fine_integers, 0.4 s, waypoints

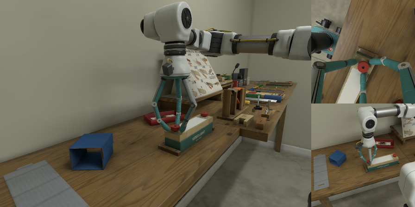R 376 139 74, 0 0 -100, 100 -10 0, 35, tips 0 -24 199, 21 12 199, -21 12 199. Camera 90 526 256, 67 -71 -22, -73 -68 -3
37640,13949,7422,-23276,-21079,26,3500,0,-2370,19898,2071,1220,19911,-2072,1203,19933

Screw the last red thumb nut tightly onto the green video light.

37645,13906,7438,-8888,-30111,0,3086,0,-2120,19898,1821,1070,19911,-1772,1053,19933
